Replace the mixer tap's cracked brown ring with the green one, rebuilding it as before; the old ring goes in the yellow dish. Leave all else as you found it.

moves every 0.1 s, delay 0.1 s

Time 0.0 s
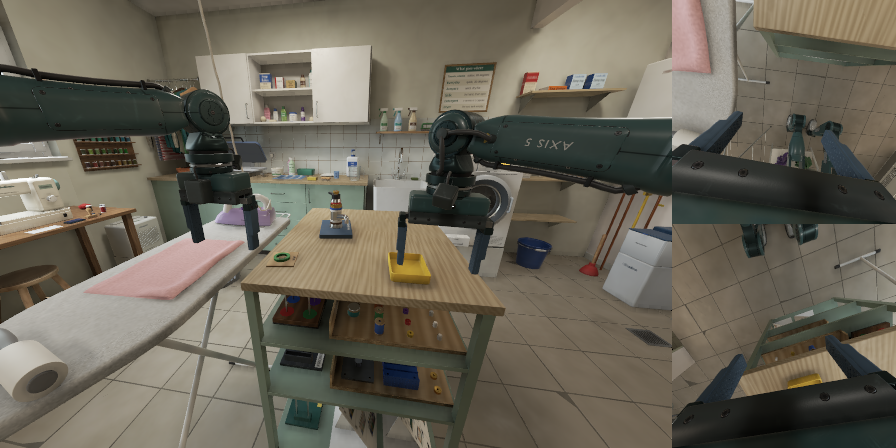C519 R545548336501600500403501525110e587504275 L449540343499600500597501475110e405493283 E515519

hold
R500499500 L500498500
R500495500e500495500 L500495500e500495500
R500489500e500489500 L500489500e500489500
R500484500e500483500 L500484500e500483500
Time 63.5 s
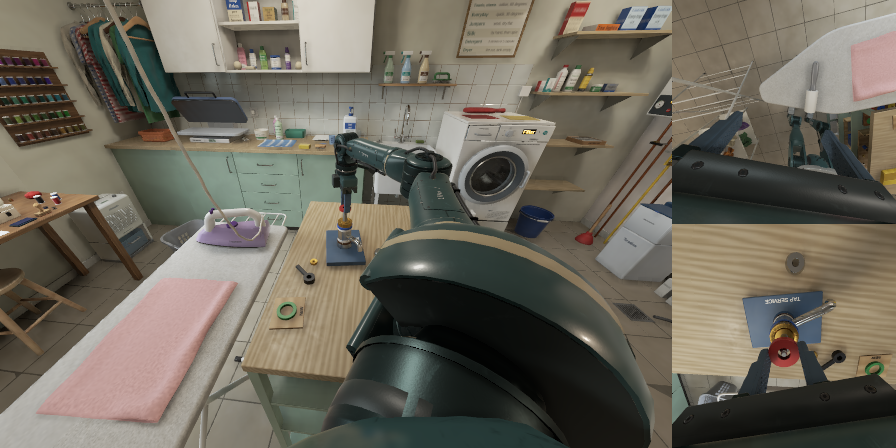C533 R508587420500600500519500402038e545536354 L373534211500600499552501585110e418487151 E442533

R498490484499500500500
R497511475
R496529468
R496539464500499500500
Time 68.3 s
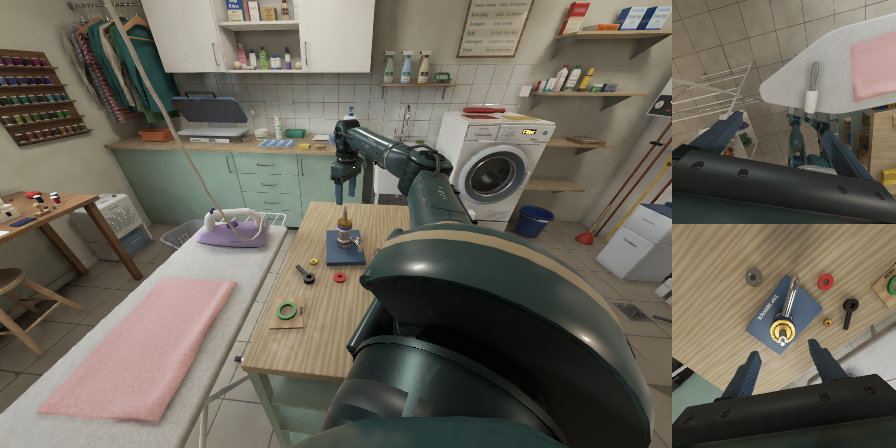C533 R508585420500600500443500418066e544537354 L373534211500600499552501585110e418487151 E442533

R500504501
hold
hold
R500511500500502500500
R500524500500505500500
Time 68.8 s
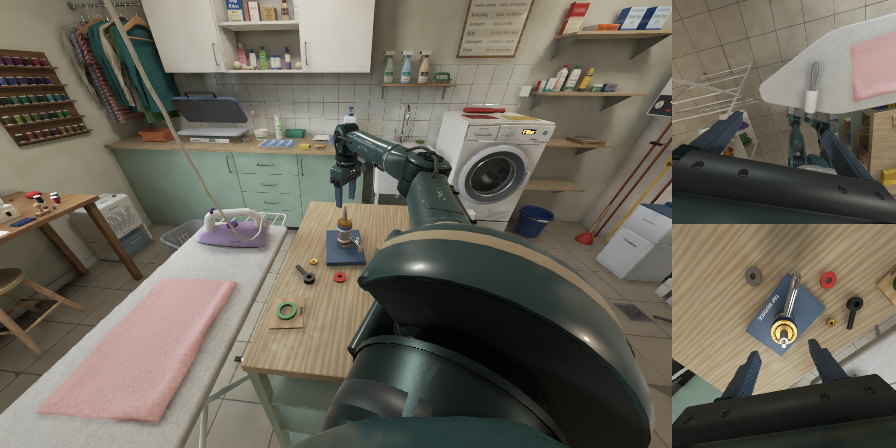C533 R507586420500600500442500418066e544538354 L373534211500600499552501585110e418487151 E442533

R501534500500507500500
R501536500500508501500
R500532500500506501500
R500524500500503500500
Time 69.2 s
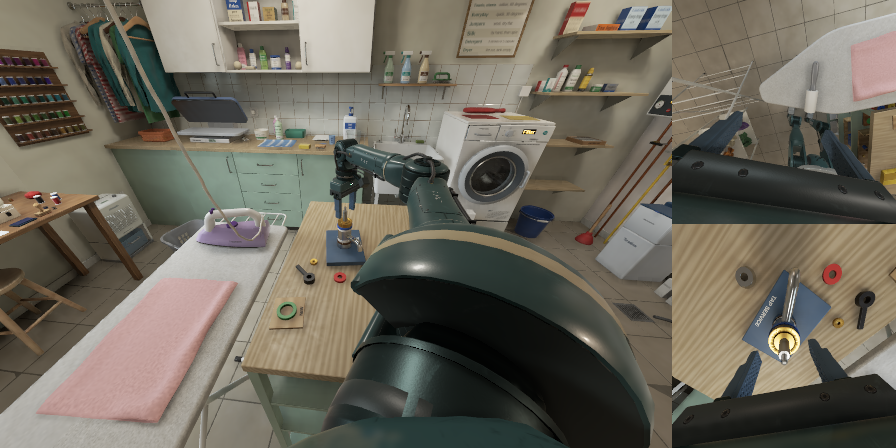C533 R508600420500600500434500425066e544542354 L373534211500600499552501585110e418487151 E442533

R499517500
R500511500
R500506500
hold
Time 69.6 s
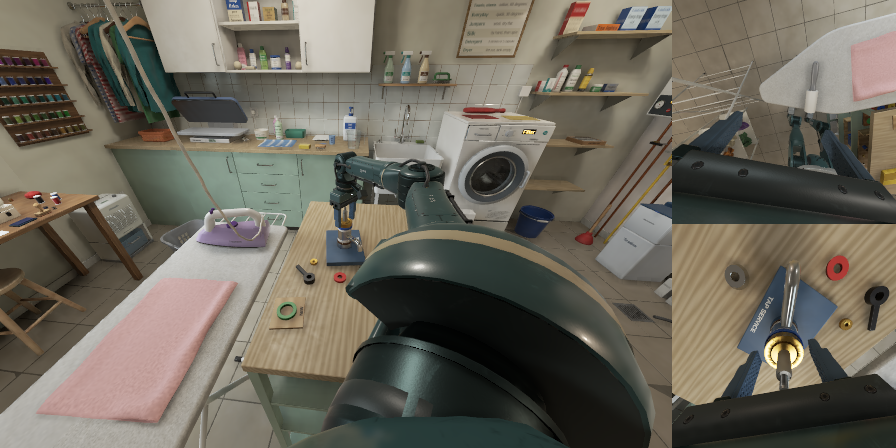C533 R508607420500600500433500426066e543543354 L373534211500600499552501585110e418487151 E442533

hold
R500499500500500500475
hold
hold
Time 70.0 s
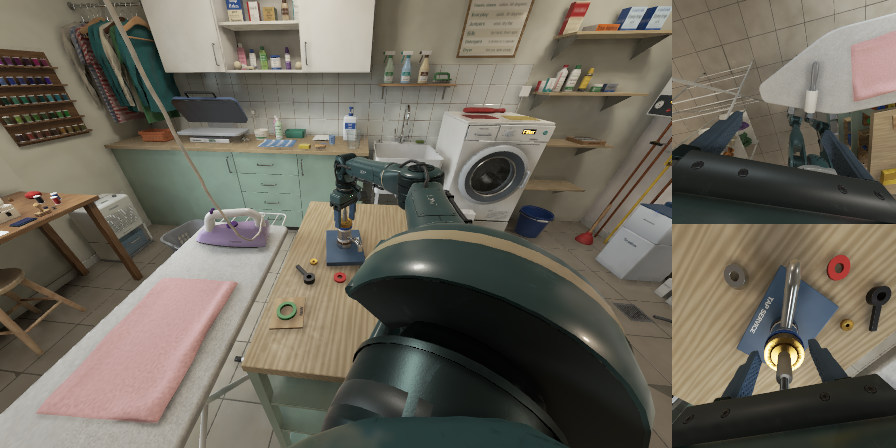C533 R508607420500600500433500426062e543543354 L373534211500600499552501585110e418487151 E442533

hold
hold
hold
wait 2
R500500500500478500500
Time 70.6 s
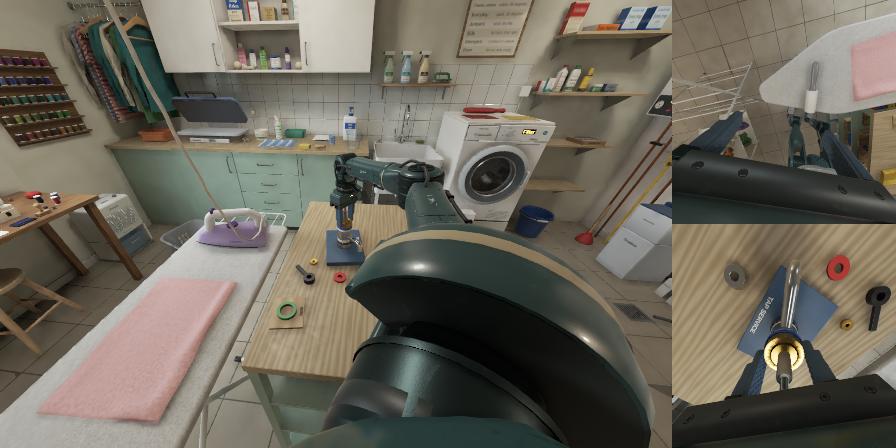C533 R508607420500600500433500426049e543543354 L373534211500600499552501585110e418487151 E442533

R500500500500456500500
R500500500500446500500
R500500500500445500500
R500500500500445500500
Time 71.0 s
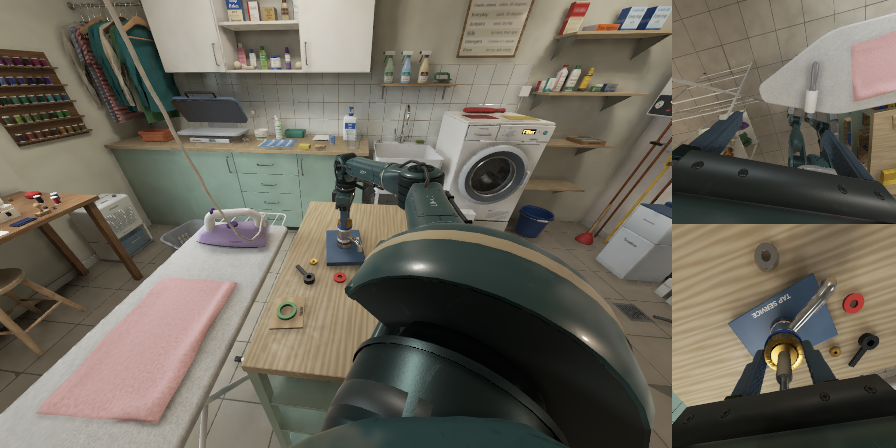C533 R508607420500600500497500400049e543543354 L373534211500600499552501585110e418487151 E442533

R500500500500445500500
R500500500500445500500
R500500500500445500500
R500500499500445500500
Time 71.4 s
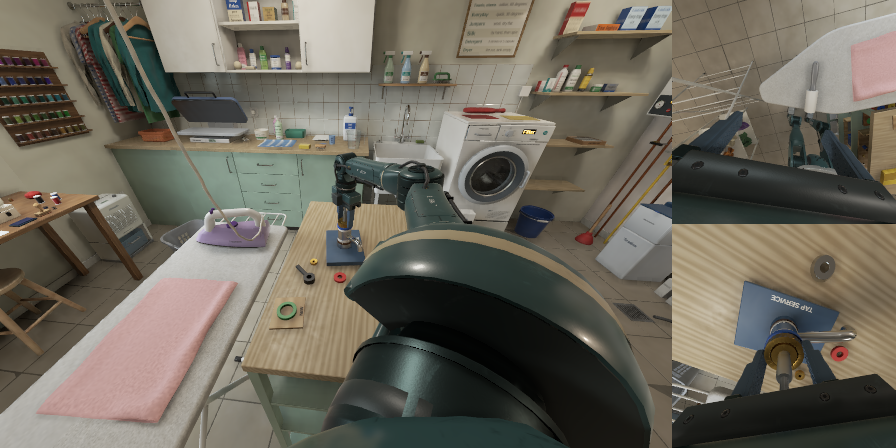C533 R508607420500600500570500429049e543544354 L373534211500600499552501585110e418487151 E442533

R500500499500445500500
R500500499500445500500e501498500
R500500499500445500500
R500500499500445500500
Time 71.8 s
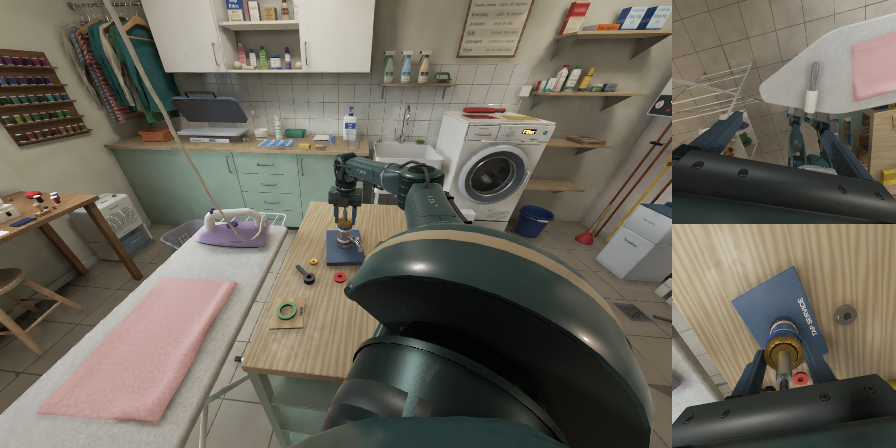C533 R507607420500600500600500501049e543543354 L373534211500600499552501585110e418487151 E442533

R500500499500445500500
R501500499500445500500
R501500499500445500500
R501500499500445500500
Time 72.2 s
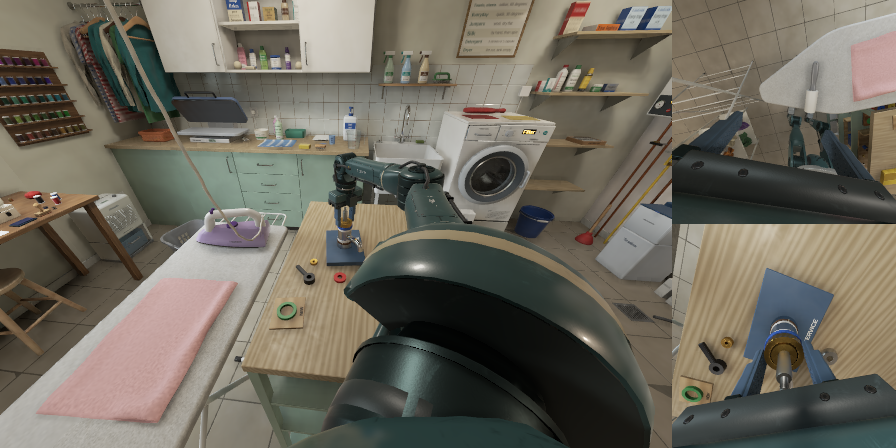C533 R507607420500600500575500566049e543544354 L373534211500600499552501585110e418487151 E442533

R501500499500445500500
R501500499500445500500
R501500500500445500500
R501500500500445500500e500498500
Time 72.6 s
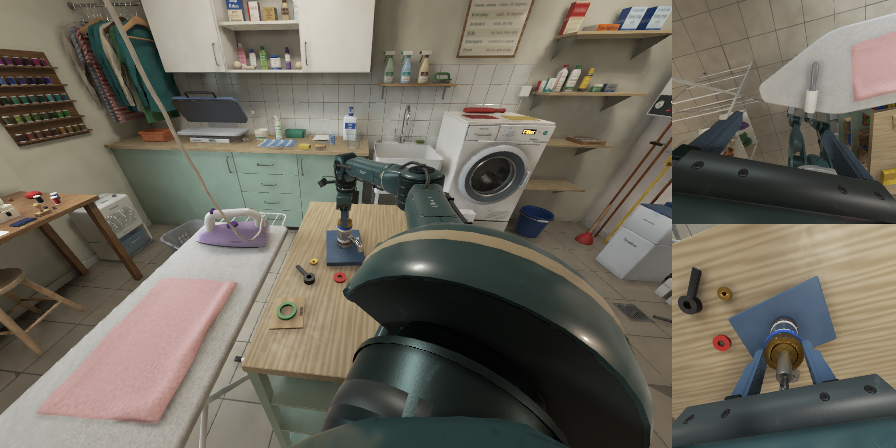C533 R507607420500600500494500600049e543544354 L373534211500600499552501585110e418487151 E442533

R501500500500446500500
R501500500500446500500
R501500500500445500500
R501500500500445500500
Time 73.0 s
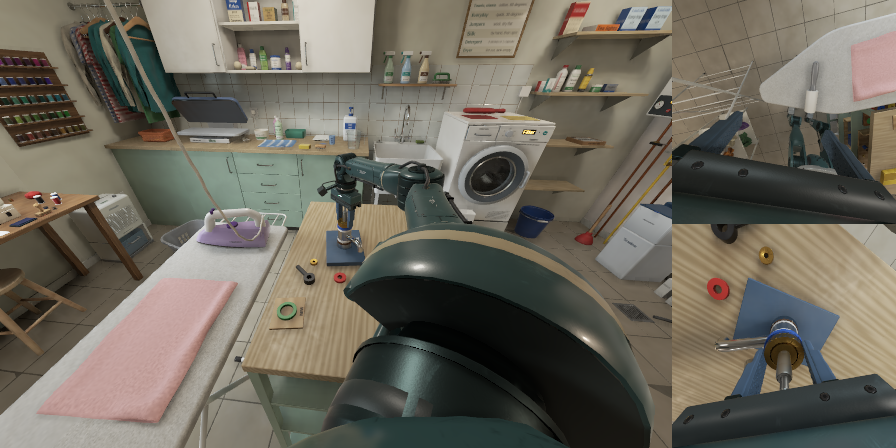C533 R507607420500600500425500566049e543544354 L373534211500600499552501585110e418487151 E442533

R501500500500445500500
R501500501500445500500
R501500501500448500500
R501500501500460500500
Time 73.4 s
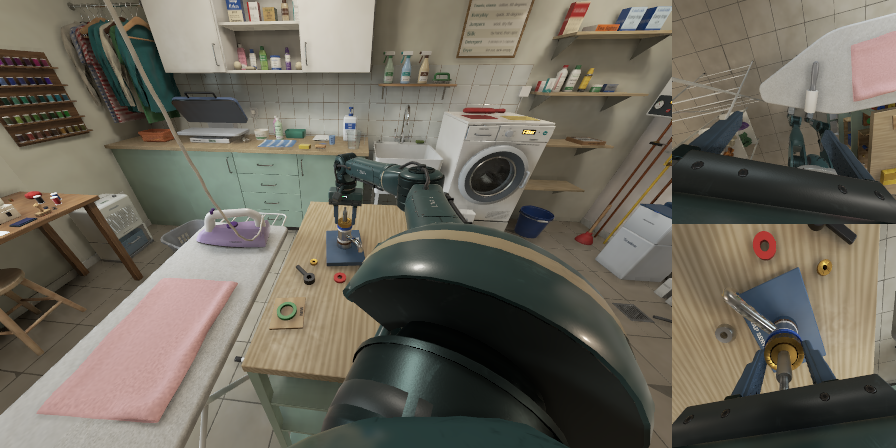C533 R507607420500600500400500493049e543544354 L373534211500600499552501585110e418487151 E442533

R500500501500475500510
R500500501500488500500
hold
hold
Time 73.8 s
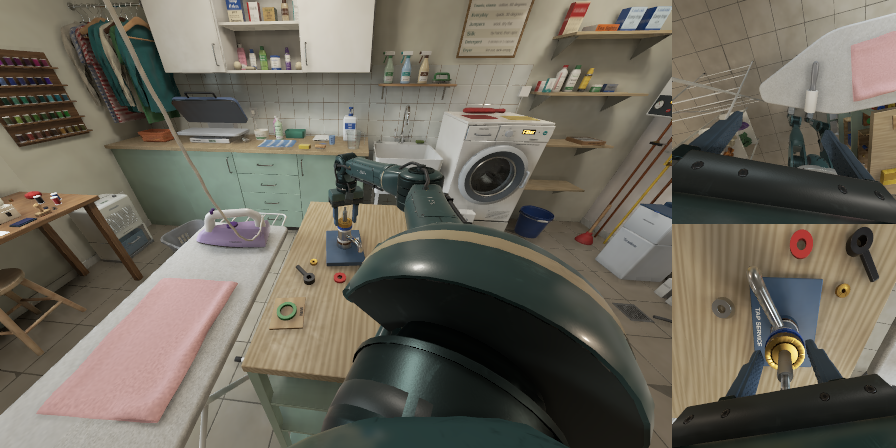C533 R508607420500600500405500470059e543544354 L373534211500600499552501585110e418487151 E442533

R500500499500504500500
R500500499500522500500
R500500500500541500500e501495500
R500500500500551500500
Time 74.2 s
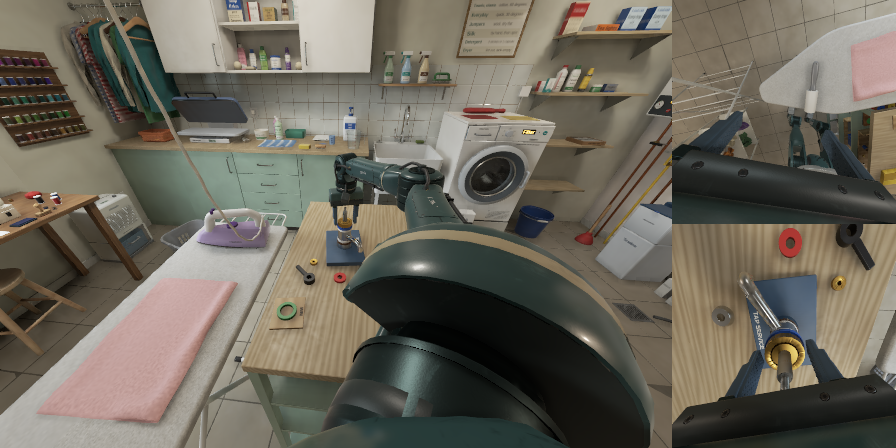C533 R508607420500600499400500500059e543543354 L373534211500600499552501585110e418487151 E442533

R500499500500553500500
R500500500500554500500
R500500500500554500500
R500500500500554500500
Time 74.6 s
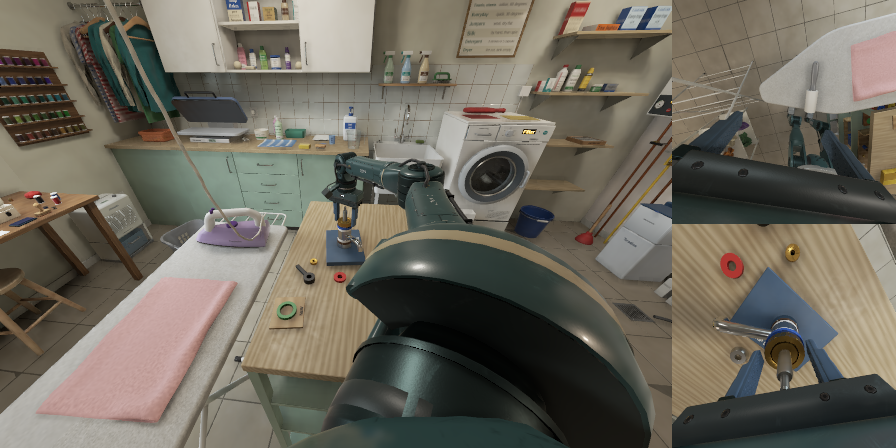C533 R508607420500600500429500570059e543543354 L373534211500600499552501585110e418487151 E442533

R500500500500553500500
R500500500500553500500
R500500500500554500500
R500500500500554500500
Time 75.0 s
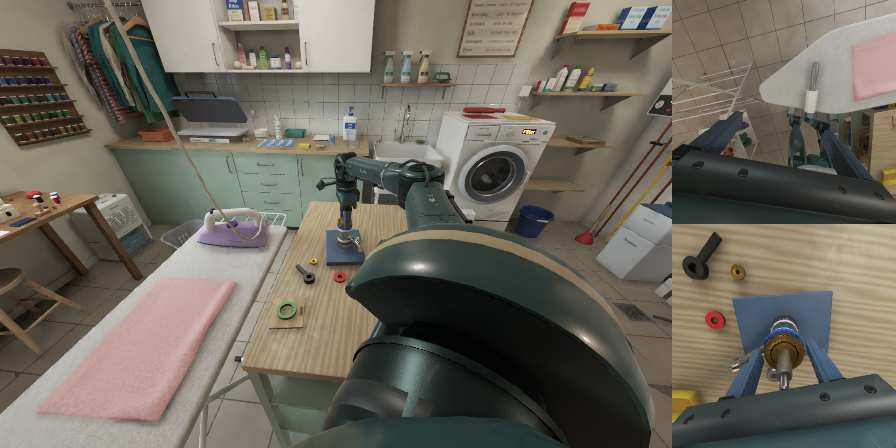C533 R508607420500600499500501600059e543543354 L373534211500600499552501585110e418487151 E442533

R500500500500553500500
R500500500500553500500
R500500500500553500500
R500500500500554500500
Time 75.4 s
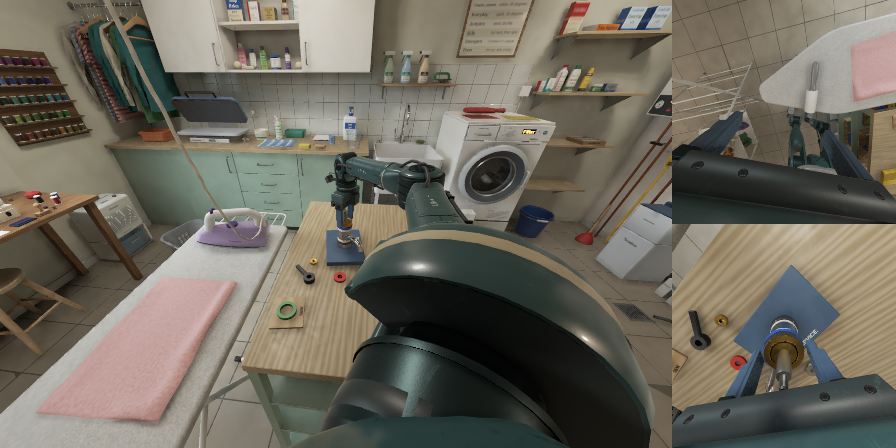C533 R508607420500600500570501571059e543543354 L373534211500600499552501585110e418487151 E442533

R500500500500554500500
R500500500500553500500
R500500500500553500500
R500500500500554500500e500498500
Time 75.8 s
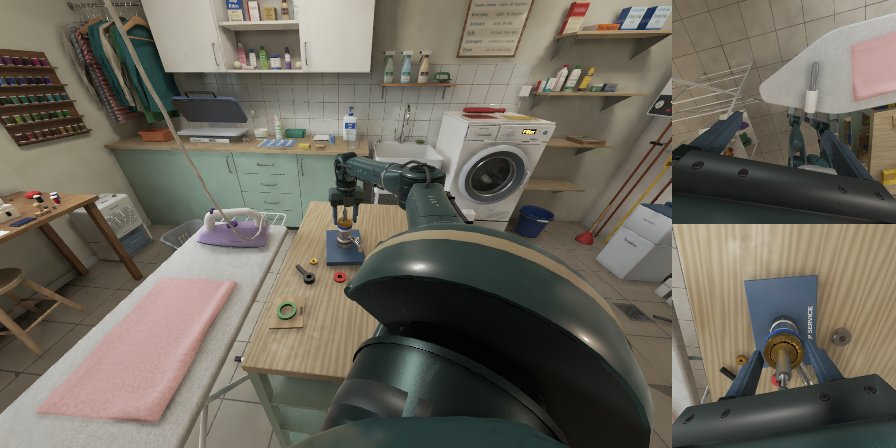C533 R507607420500600500600500501059e544544354 L373534211500600499552501585110e418487151 E442533

R500500500500554500500
R500500500500554500500
R500501500500553500500
R500500500499553500500
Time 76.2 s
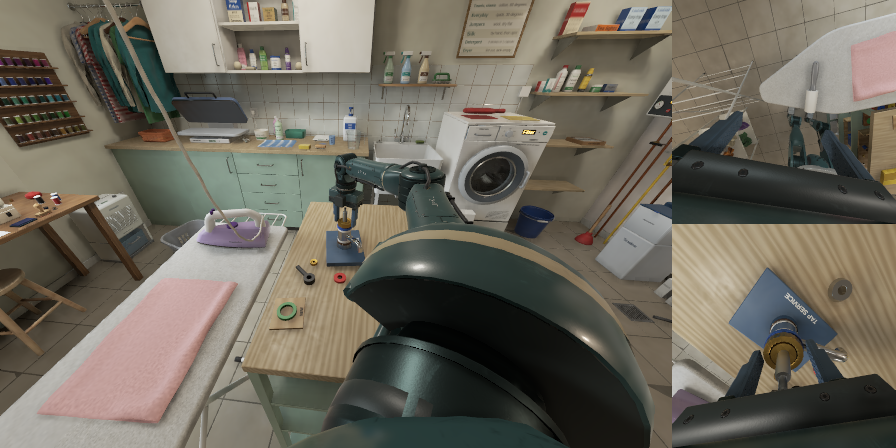C533 R508607420500600500571500430059e544544354 L373535211500600499552501585110e418487151 E442533

R500500500500550500500
R500500500500532500500
R500500500500512500500
hold
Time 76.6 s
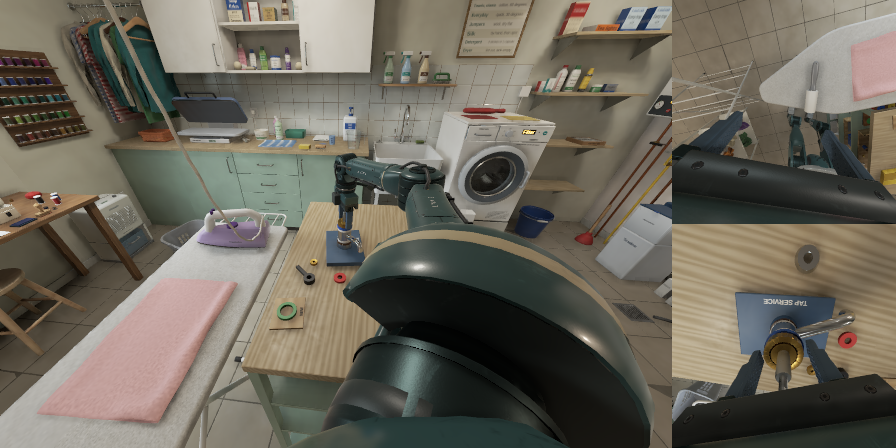C533 R508607420500600500531500405059e543544354 L373534211500600499552501585110e418487151 E442533

R500500500500500500481
hold
R500500500
hold
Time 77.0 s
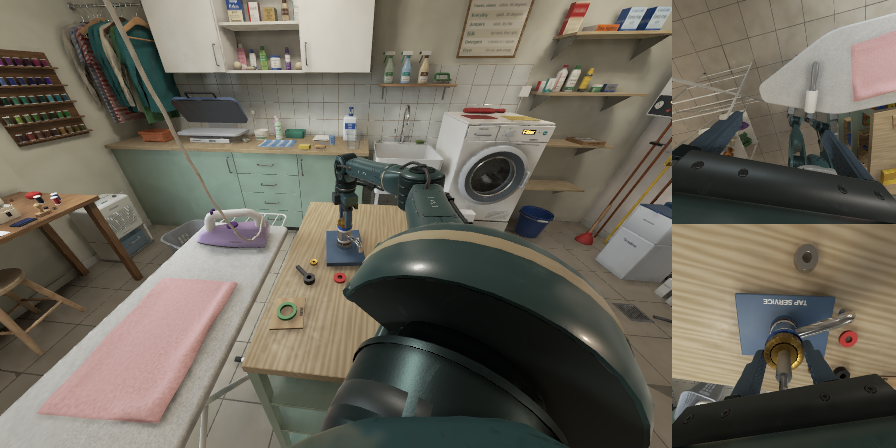C533 R508607420500600500530500405050e543544354 L373534211500600499552501585110e418487151 E442533

hold
hold
R500500500500477500500
R500500500500454500500
R500500500500444500500
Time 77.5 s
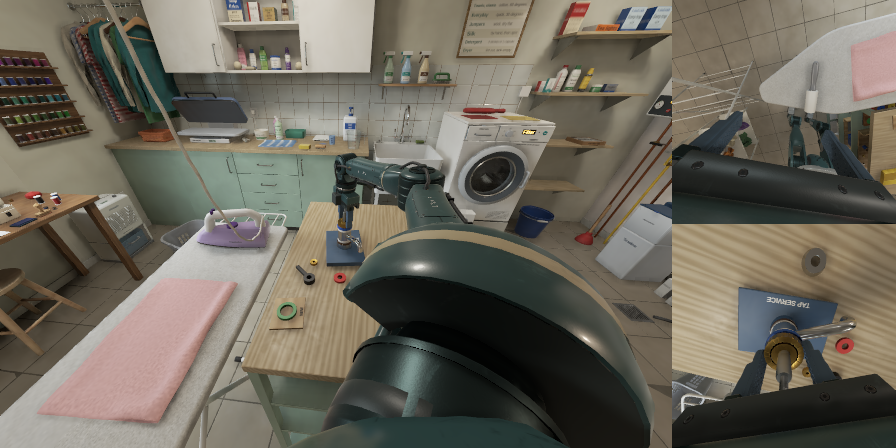C533 R508607420500600500559500419050e543544354 L373534211500600499552501585110e418487151 E442533

R500500500500443500500e500498500
R500500500500443500500
R500500499500443500500
R500500499500443500500
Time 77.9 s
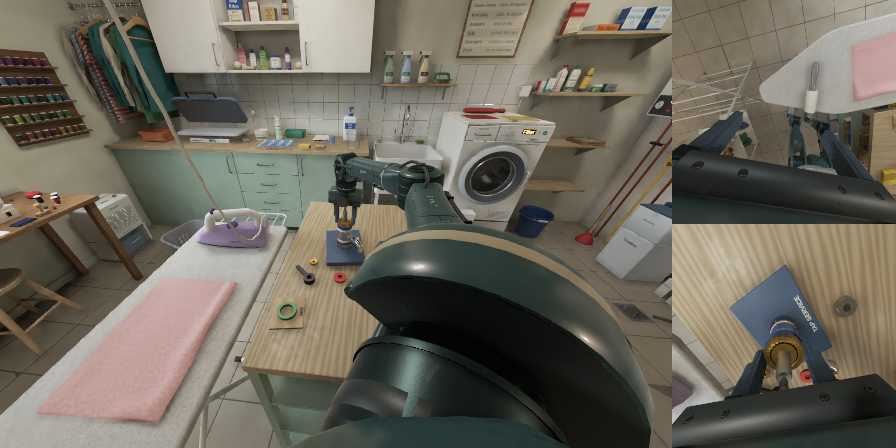C533 R507607420500600500599500489050e543544354 L373534211500600499552501585110e418487151 E442533

R500500499500443500500
R500500499500443500500
R501500499500443500500
R501500499500443500500
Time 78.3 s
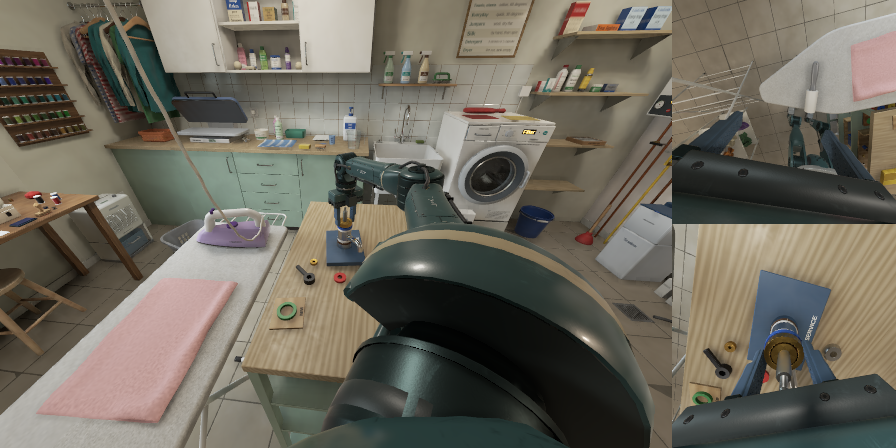C533 R507607420500600500575500567050e543544354 L373534211500600499552501585110e418487151 E442533

R501500500500443500500
R501500500500443500500
R501500500500443500500e501497499
R501500500501443500500
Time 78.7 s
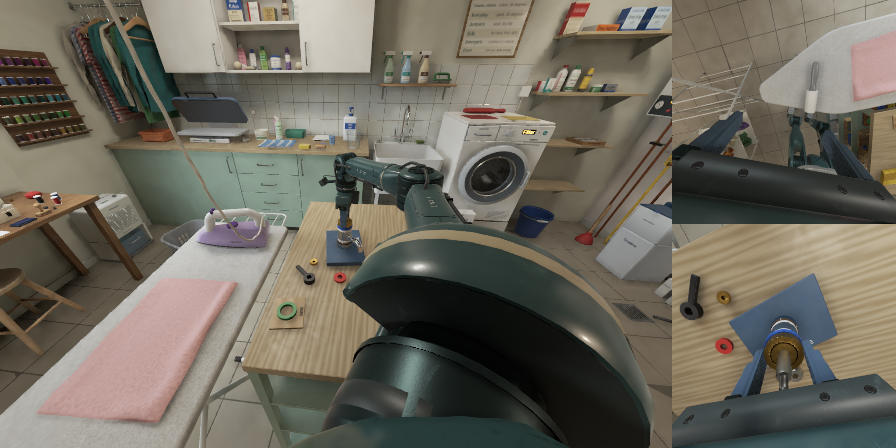C533 R507607420500600499501501600050e543544354 L373534211500600499552501585110e418487151 E442533

R501500500501443500500
R501500500501443500500
R501500500501444500500
R501500500500444500500
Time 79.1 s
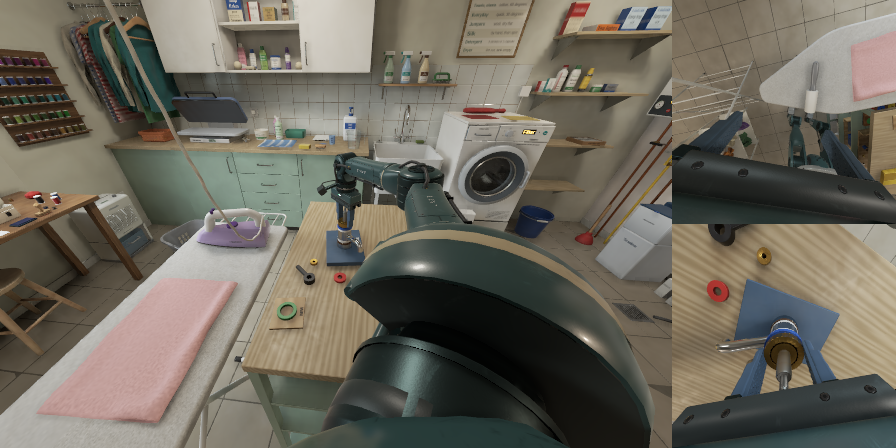C533 R507607420500600500427500568050e543544354 L373534211500600499552501585110e418487151 E442533

R501500500500443500500
R501500500500443500500
R501500500500445500500
R501500500500459500500
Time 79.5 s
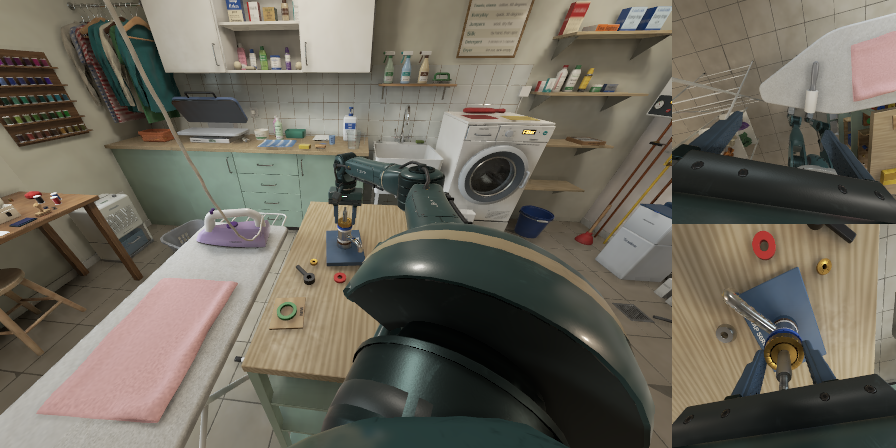C533 R507607420500600500400500493050e543544354 L373534211500600499552501585110e418487151 E442533

R500500500500475500510
R500500500500488500500
hold
hold
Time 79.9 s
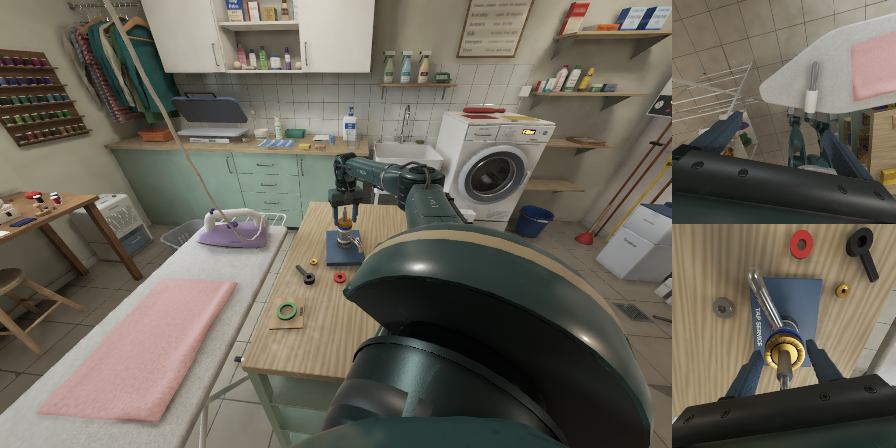C533 R508607420500600500405500469060e543544354 L373534211500600499552501585110e418487151 E442533

R500500500500504500500
R500500500500522500500
R500500500500542500500
R500500500500551501500e501497501
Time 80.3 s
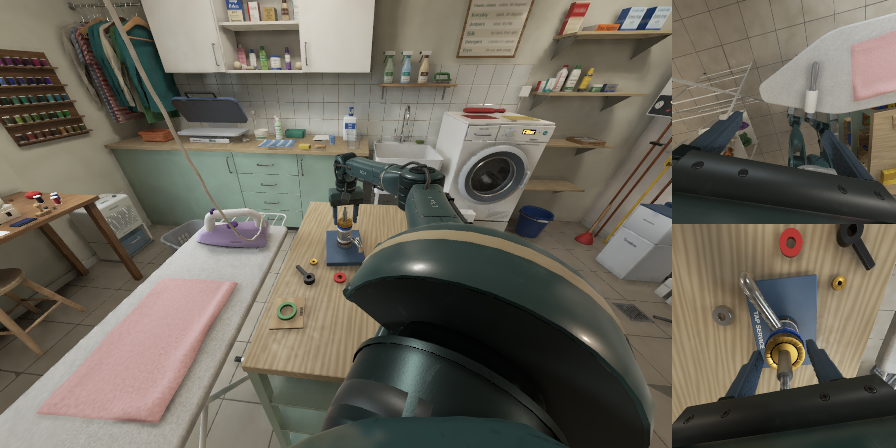C533 R508607420500600500400500500060e543544354 L373534211500600499552501585110e418487151 E442533

R499500500500553501500
R500499500500554500500
R500500500500553500500
R500501500500553500500
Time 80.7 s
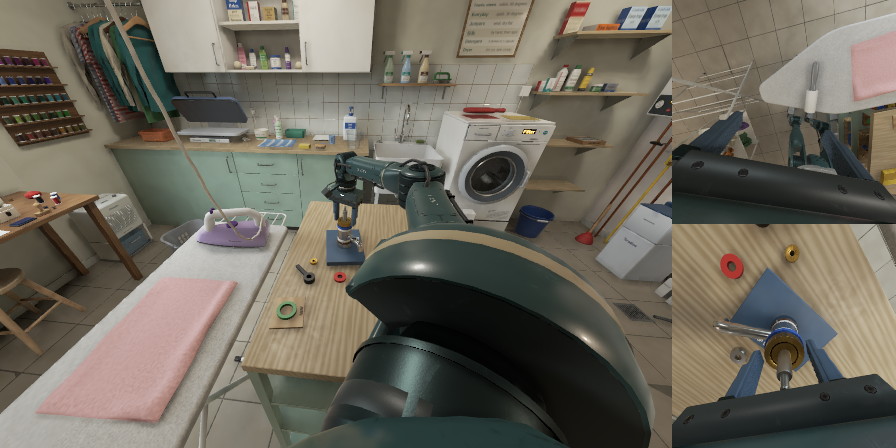C533 R508606420500600500429500570060e543543354 L373534211500600499552501585110e418487151 E442533

R500500500500554500500
R500500500500554500500
R500500500500554500500
R500500500500553500500
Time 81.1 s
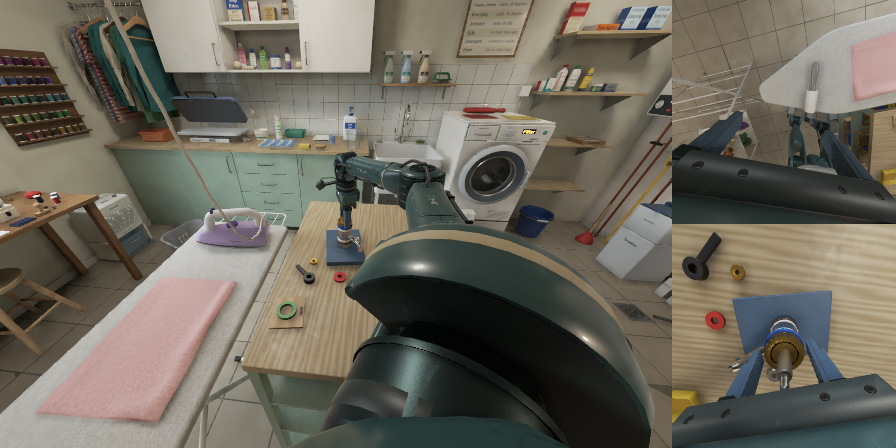C533 R508606420500600500500500600060e543543354 L373534211500600499552501585110e418487151 E442533

R500500500500553500500
R500500500500554500500
R500500500500554500500
R500500500500553500500e500498500
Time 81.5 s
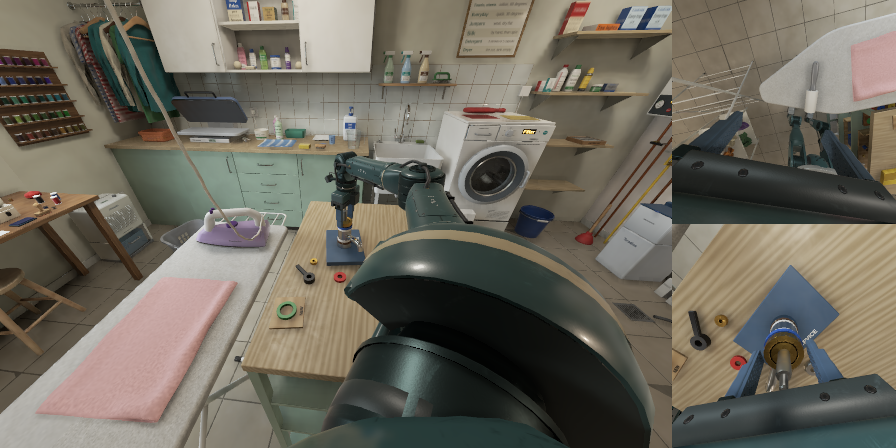C533 R508606420500600500563500577060e543543354 L373534211500600499552501585110e418487151 E442533

R500500500500553500500
R500500500500554500500
R500500500500554500500
R500500500500553500500
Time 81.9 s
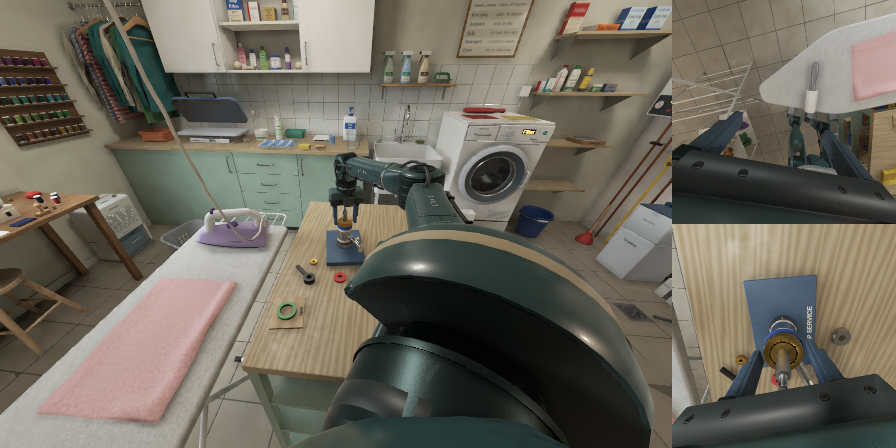C533 R508607420500600500600500500060e543543354 L373534211500600499552501585110e418487151 E442533

R500500500500553500500
R500500500500554500500
R500500500500554500500
R500500500500554500500e500498500
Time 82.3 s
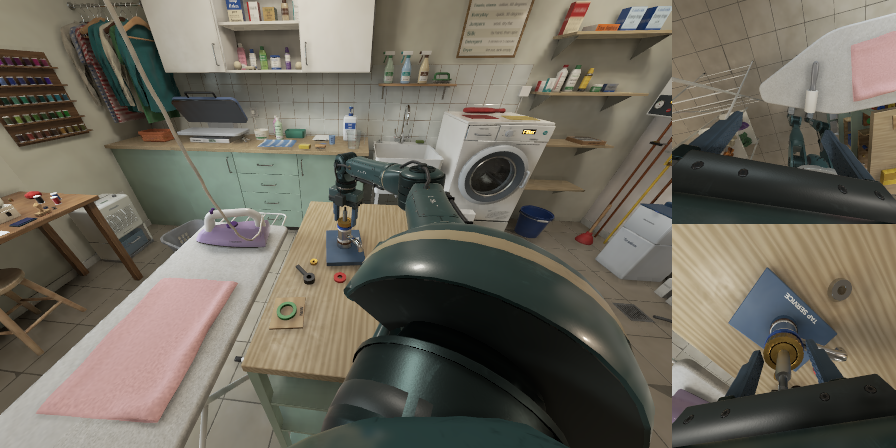C533 R508607420500600500571500429060e543544354 L373534211500600499552501585110e418487151 E442533

R500500500500550500500
R500500500500532500500
hold
hold
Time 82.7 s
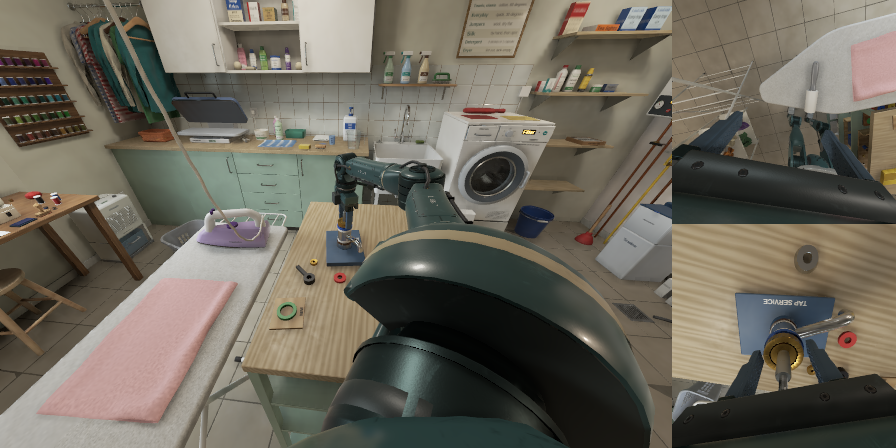C533 R508607420500600500530500405060e543544354 L373534211500600499552501585110e418487151 E442533

R500500500500500500481
hold
hold
hold
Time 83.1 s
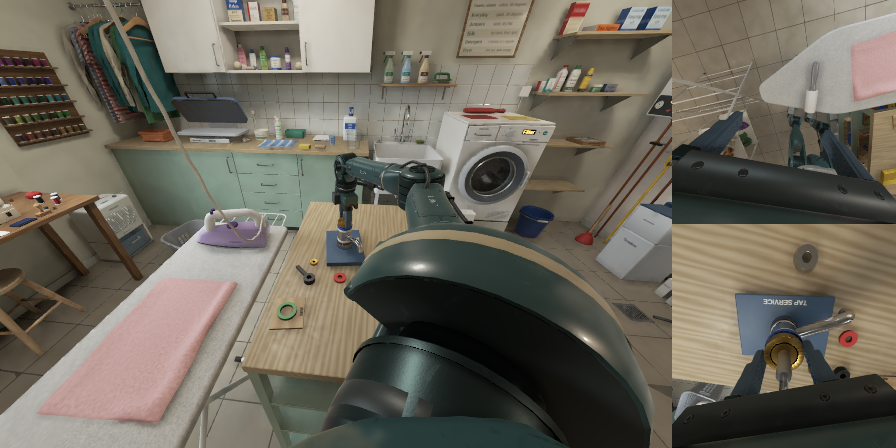C533 R508607420500600500530500405050e543544354 L373534211500600499552501585110e418487151 E442533

hold
hold
R500500500500476500500
R500500500500453500500
R500499500500444500500
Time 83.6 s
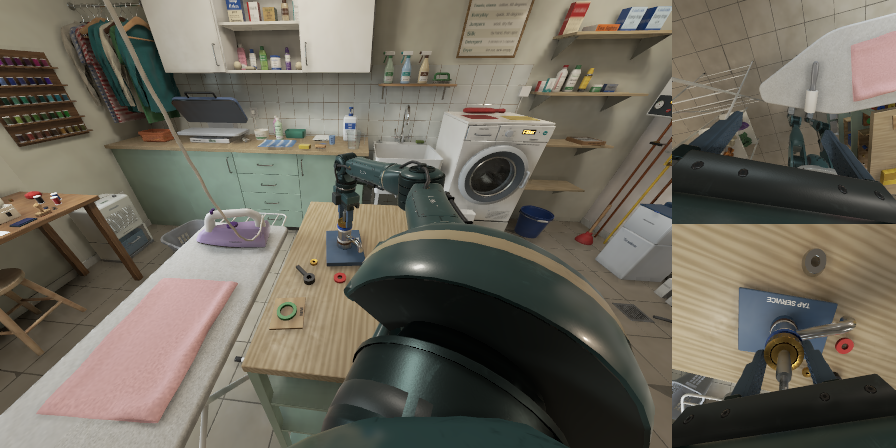C533 R508607420500600500560500420050e543544354 L373534211500600499552501585110e418487151 E442533

R500499500500444500500
R500499499500443500500
R500499499500443500500
R500499499500443500500
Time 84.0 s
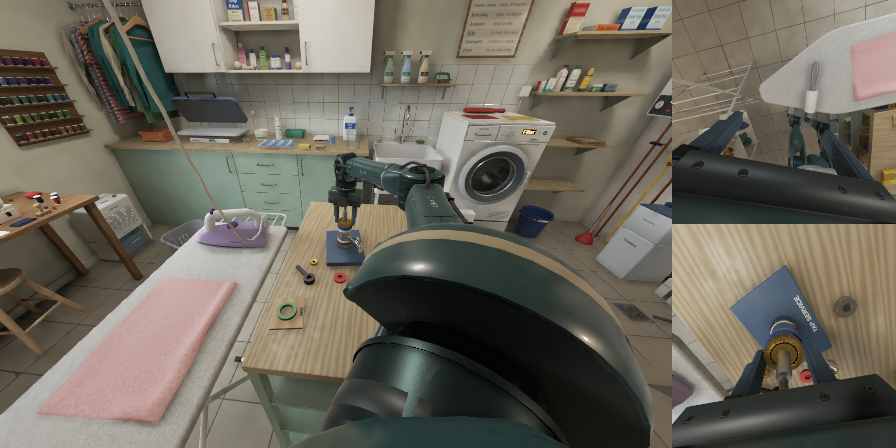C533 R507607420500600500599500490050e543544354 L373534211500600499552501585110e418487151 E442533

R500499499500443500500e500497501
R500499499500443500500
R501499499500443500500
R501499499500443500500
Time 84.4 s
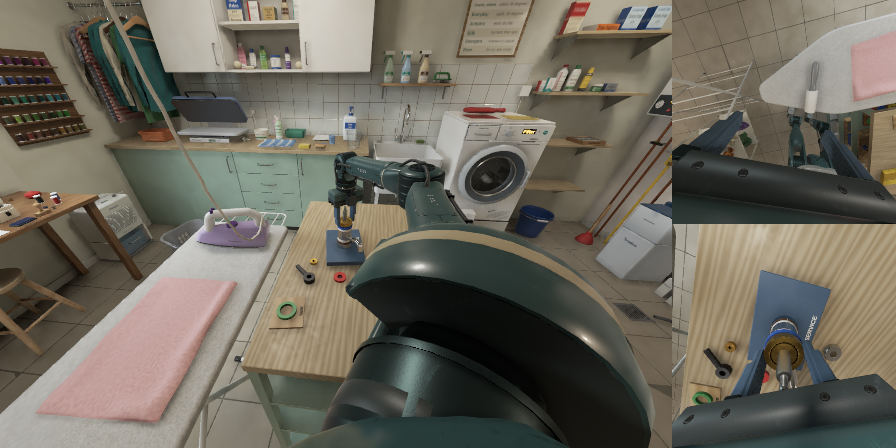C533 R507606420500600500574500567050e543543354 L373534211500600499552501585110e418487151 E442533

R501499499500443500500
R501499500500443499500
R501499500500443499500
R501499500500444500500
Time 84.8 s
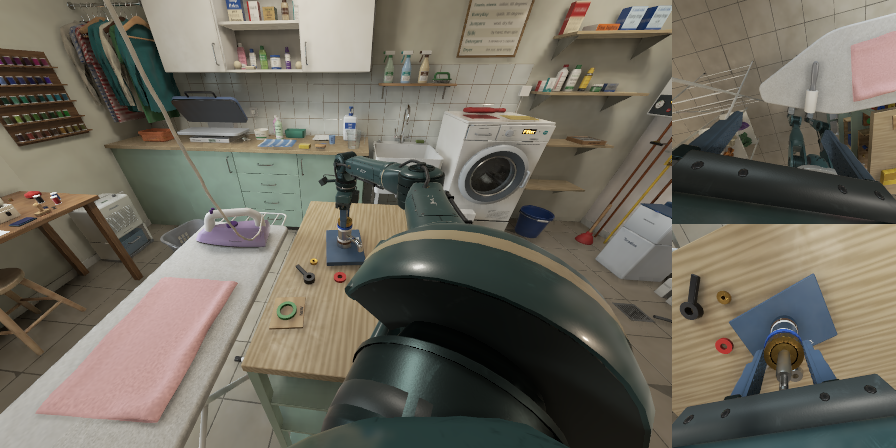C533 R507606420500600500501500600050e543543354 L373534211500600499552501585110e418487151 E442533

R501499500500443500500
R501499500500443500500
R501499500500443500500
R501499500500444500500
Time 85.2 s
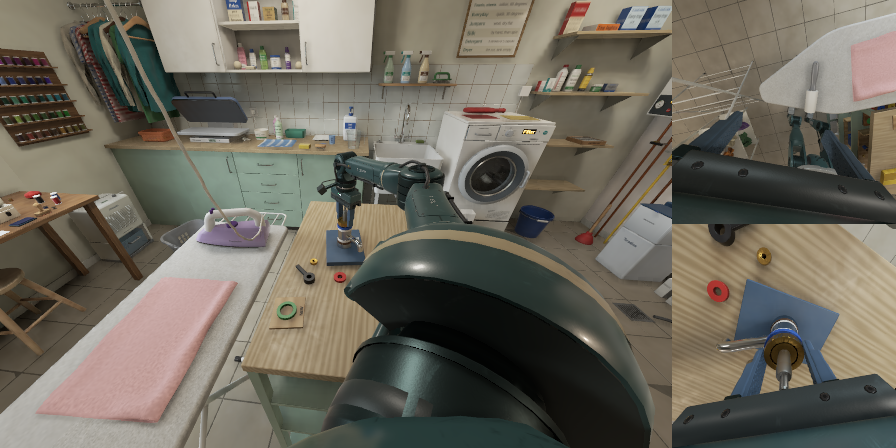C533 R507606420500600500427500568050e543544354 L373534211500600499552501585110e418487151 E442533

R501499500500443500500e501496500
R501499500500443500500
R501500500500446500500
R500500500500459500500
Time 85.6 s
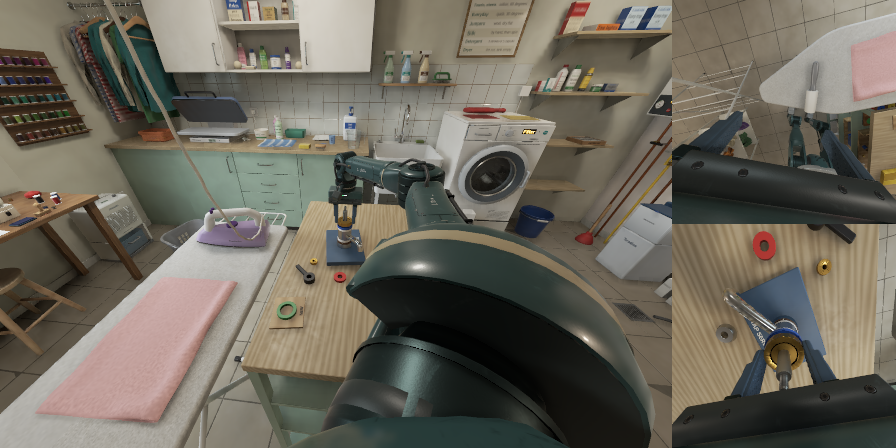C533 R508606420500600500400500493050e543543354 L373534211500600499552501585110e418487151 E442533

R500500500500475500510
R500500500500488500500
hold
hold
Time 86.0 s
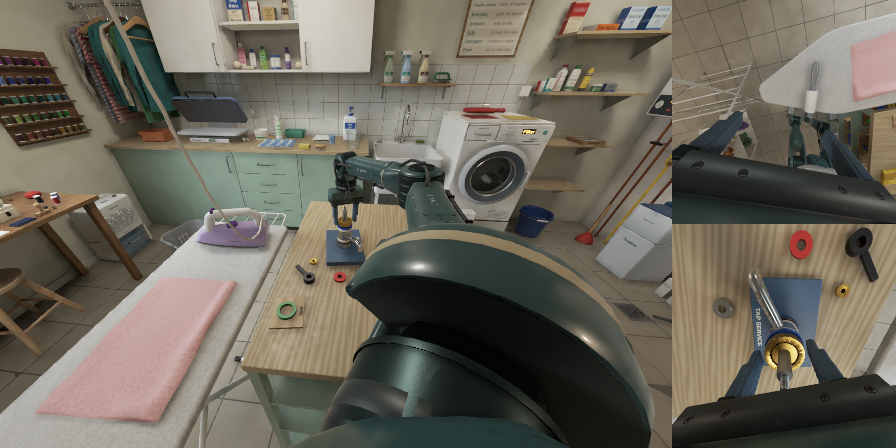C533 R508606420500600500405500469060e543543354 L373534211500600499552501585110e418487151 E442533

R500500500500504500500
R500500500500522500500
R500500500500541500500
R500500500500551500500
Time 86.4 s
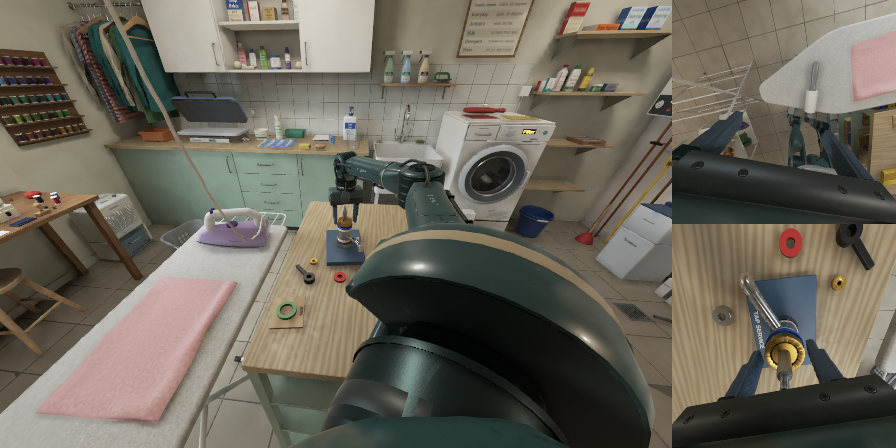C533 R508606420500600500400500500060e543543354 L373534211500600499552501585110e418487151 E442533

R500500500500553500500
R500500500500554500500
R499500500500554500500
R499500500500554500500
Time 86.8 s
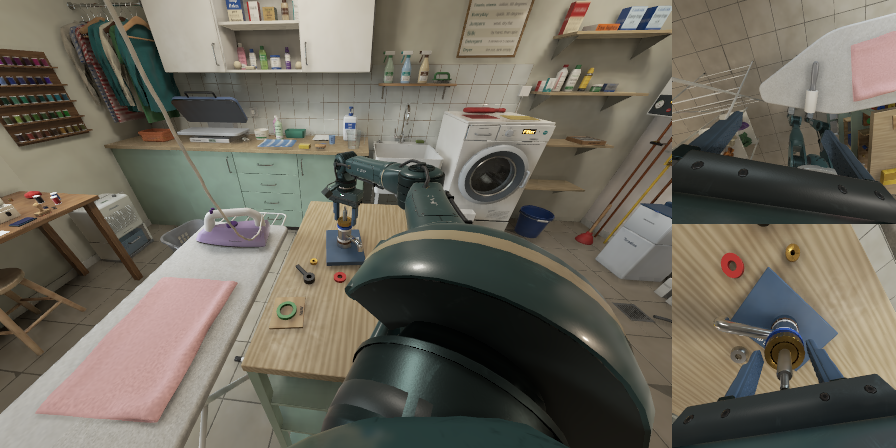C533 R508606420500600499429501571060e543543354 L373534211500600499552501585110e418487151 E442533

R500500500500553500500
R500500500501553500500
R500500500501553500500
R500500500500554500500e500496500
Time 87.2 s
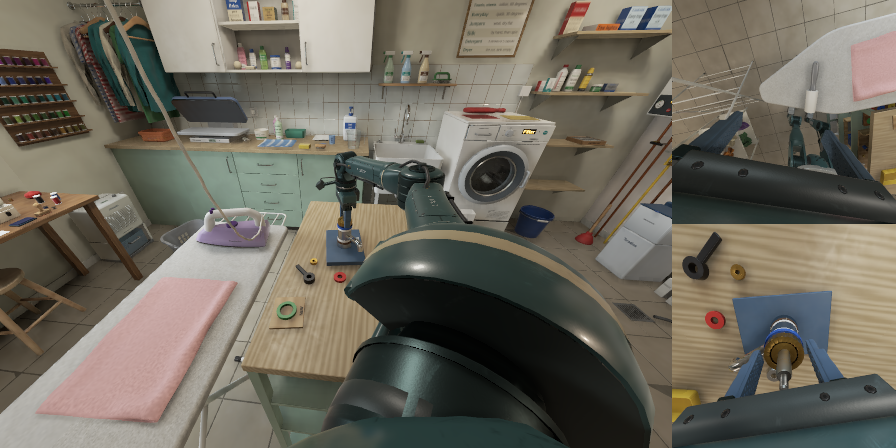C533 R507606420500600500499500600060e543543354 L373534211500600499552501585110e418487151 E442533

R501500500500554500500
R500499500500553500500
R500500500500554500500
R500500500500554500500
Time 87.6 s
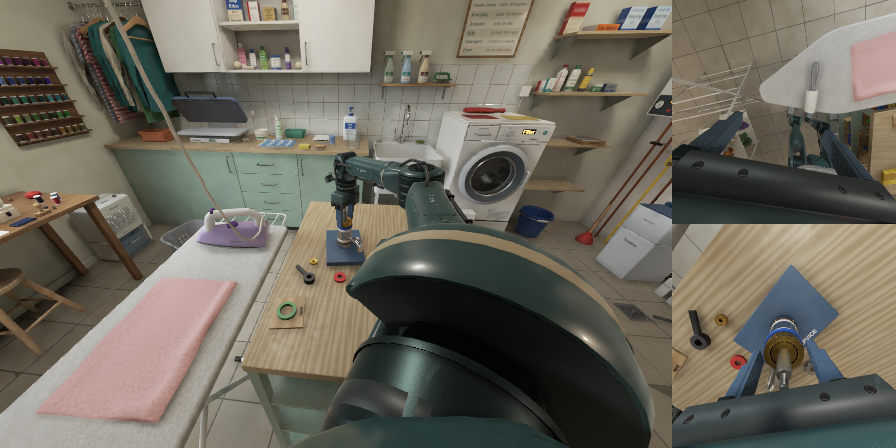C533 R508606420500600500570500571060e543543354 L373534211500600499552501585110e418487151 E442533

R500500500500554500500
R500500500500553500500
R500500500500553500500
R500500500500553500500
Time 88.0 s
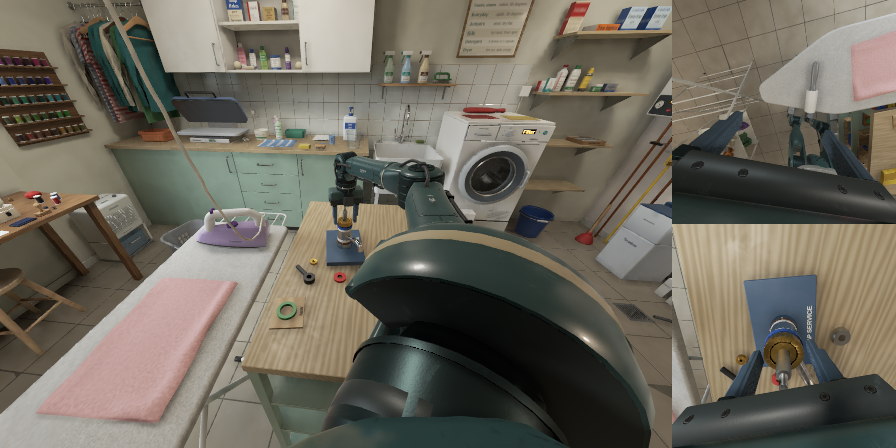C533 R508606420500600500600500501060e543543354 L373534211500600499552501585110e418487151 E442533

R500500500500554500500
R500500500500554500500
R500500500500553500500
R500500500500553500500
